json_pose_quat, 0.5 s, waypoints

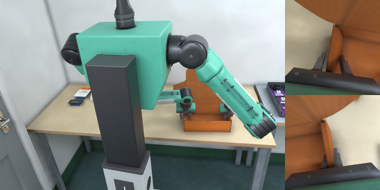R 479 -421 21, 29 5 -96, 15 -99 0, 9. L 438 -173 33, 32 6 -95, 15 -99 -1, 41. Base. Camera -790 -344 925, 82 29 -50, 29 -95 -9
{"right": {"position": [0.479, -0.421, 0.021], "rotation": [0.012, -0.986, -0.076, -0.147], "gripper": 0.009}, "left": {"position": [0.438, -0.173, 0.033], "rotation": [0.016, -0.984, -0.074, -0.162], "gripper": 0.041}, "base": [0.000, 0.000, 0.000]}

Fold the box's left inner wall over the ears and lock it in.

{"right": {"position": [0.479, -0.422, 0.021], "rotation": [0.011, -0.985, -0.077, -0.152], "gripper": 0.000}, "left": {"position": [0.437, -0.168, 0.028], "rotation": [0.018, -0.984, -0.074, -0.162], "gripper": 0.001}}
